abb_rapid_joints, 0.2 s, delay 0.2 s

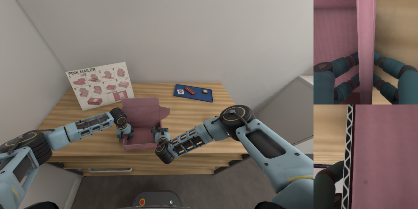R joints 73 12 -130 99 5 -77 36, 476 -27 858, 82 4 -58, -5 100 -1, 9, tips 20 -13 133, 19 12 131, -19 44 131, -19 12 112. L joints 51 41 -81 89 61 -73 -37, 456 194 818, 0 0 -100, -6 100 0, 3, tips 19 10 128, 19 -9 128, -19 -9 128, -19 10 129. Torso joints 788. Base. Head 0 48. Camera 131 1 1487, 67 0 -74, 0 -100 0
T_ROB_R: MoveAbsJ [72.9,11.7,-129.8,99.1,5.2,-77.0,36.1], vmax, fine, tool0;
T_ROB_R: g_MoveTo 9.2;
T_ROB_R: Set_thumb [20.3,-12.9,132.7];
T_ROB_R: Set_index [18.6,12.5,130.9];
T_ROB_R: Set_middle [-18.6,43.9,131.1];
T_ROB_R: Set_ring [-18.6,12.3,112.2];
T_ROB_L: MoveAbsJ [51.3,41.1,-80.5,88.6,60.8,-73.1,-36.9], vmax, fine, tool0;
T_ROB_L: g_MoveTo 2.6;
T_ROB_L: Set_thumb [18.7,9.8,128.4];
T_ROB_L: Set_index [18.6,-9.0,128.5];
T_ROB_L: Set_middle [-18.6,-8.6,128.3];
T_ROB_L: Set_ring [-18.6,10.1,128.6];
Set_torso [788.5];
Set_base [0.0,0.0,0.0];
Set_head [0.0,48.0];

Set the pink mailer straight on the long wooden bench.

T_ROB_R: MoveAbsJ [71.9,13.8,-125.4,91.3,0.5,-61.0,27.3], vmax, fine, tool0;
T_ROB_R: g_MoveTo 0.0;
T_ROB_R: Set_thumb [19.8,-5.4,129.8];
T_ROB_R: Set_index [18.6,9.3,131.0];
T_ROB_R: Set_middle [-18.6,44.2,131.1];
T_ROB_R: Set_ring [-18.6,3.9,119.2];
T_ROB_L: MoveAbsJ [50.6,42.9,-78.7,87.2,61.7,-72.9,-30.9], vmax, fine, tool0;
T_ROB_L: g_MoveTo 0.0;
T_ROB_L: Set_thumb [18.7,-10.4,117.3];
T_ROB_L: Set_index [18.6,23.6,105.6];
T_ROB_L: Set_middle [-18.6,23.6,105.1];
T_ROB_L: Set_ring [-17.6,-24.0,103.6];
Set_torso [787.5];
Set_base [0.0,-0.1,0.0];
